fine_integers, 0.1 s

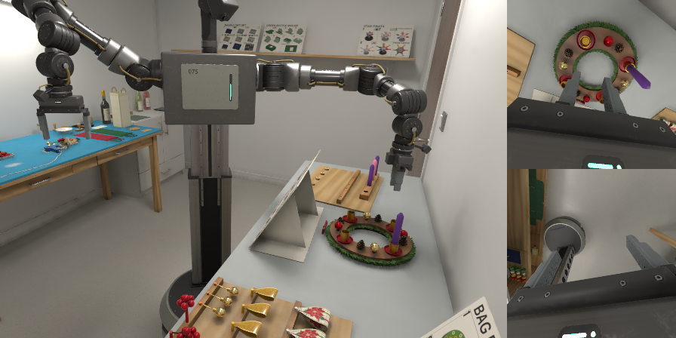R 344 -451 375, 0 0 -100, 0 -100 0, 110. L 462 626 218, 1 0 -100, 96 -29 1, 37. Base. Camera 1397 -44 645, -92 16 -35, 16 99 3
34365,-45115,37532,-31411,8,-6,11000,46164,62564,21779,25182,18721,104,3673,0,0,0

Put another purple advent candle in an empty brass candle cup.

34426,-45193,37469,-31408,10,-1,11000,40812,64562,21762,25189,18719,15,3673,33,11,-2
